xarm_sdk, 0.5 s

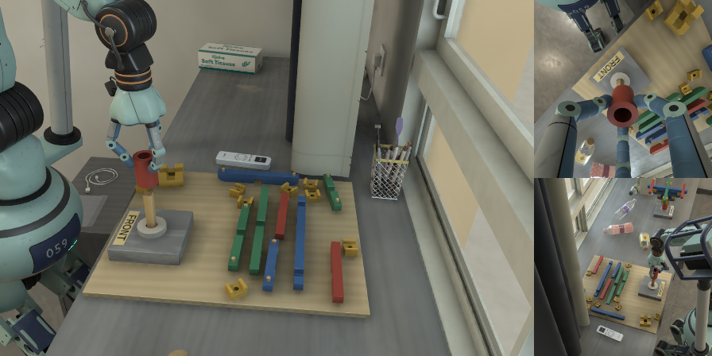R 287 30 1001, 0 1 -100, 79 61 1, 35, tips 0 -25 146, 22 12 146, -23 13 146. Base. Camera 801 -591 1466, -33 77 -54, 91 41 3
arm.set_servo_cartesian([286.7, 29.9, 1001.4, 179.5, -0.4, 127.8])
arm.set_gripper_position(209)
arm.move_thumb(0.0, -25.1, 146.3)
arm.move_index(21.7, 12.5, 146.0)
arm.move_middle(-22.8, 13.2, 146.2)
base.move(0.0, 0.0, 0.0)

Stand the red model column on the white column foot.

arm.set_servo_cartesian([287.8, 20.7, 995.5, 179.5, 0.0, 127.2])
arm.set_gripper_position(120)
arm.move_thumb(0.0, -18.1, 144.4)
arm.move_index(14.7, 7.5, 143.0)
arm.move_middle(-14.8, 7.2, 143.3)
